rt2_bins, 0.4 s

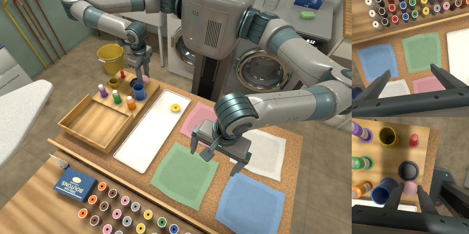R 383 -194 870, 0 1 -100, -100 -4 0, 44. L 658 307 1004, 0 0 -100, 0 -100 0, 128. Base. Camera 921 319 1585, -49 -29 -82, -53 85 2

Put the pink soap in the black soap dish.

0 137 104 120 127 128 128 178 128 128 128 128 128 128 0 128 128 128
